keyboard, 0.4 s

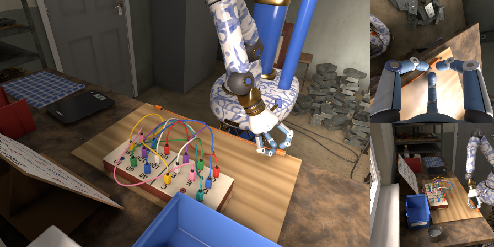R 308 494 573, 55 80 -23, 4 -30 -95, 18, tips 0 -17 133, 15 8 133, -15 8 133. Base. Camera 521, 2 58 82, 100 -3 0

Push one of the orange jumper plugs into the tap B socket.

> f7
